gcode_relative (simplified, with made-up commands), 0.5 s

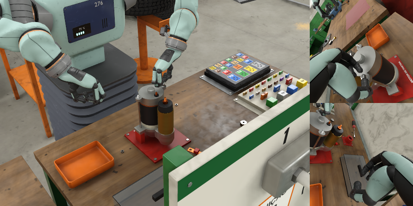R 446 -217 252, 0 1 -100, 76 65 0, 8, tips 15 25 91, 15 54 92, 6 36 62. L 419 45 183, 1 0 -100, -26 96 -1, 7, tips 15 -25 90, 15 -54 92, 5 -36 62. Base. Camera 1133 -520 795, -64 48 -60, 62 79 -3

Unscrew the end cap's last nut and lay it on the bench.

T1 G91 G1 X0.4 Y-0.1 Z-0.2 A0.0 B0.0 C0.0 S8.3
T2 G91 G1 X0.0 Y-0.7 Z0.1 A0.0 B0.0 C-41.2 S1.1
T2 M100 (thumb) 0.1 -4.0 0.0
T2 M100 (index) 1.2 4.7 0.1
